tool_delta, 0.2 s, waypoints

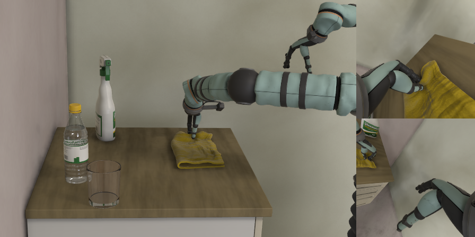R 395 381 1764, 0 100 0, -59 0 81, 81, tips 13 -10 103, 18 89 104, 3 90 105. L 69 602 1722, 0 100 2, 12 2 -99, 1, tips 12 -31 105, 18 -45 106, 4 -46 106. Camera 627, 1 30 95, 100 -3 0

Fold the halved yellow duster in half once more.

R500500500500500500500 L500511469501501500499t505465481i498522487m501514493
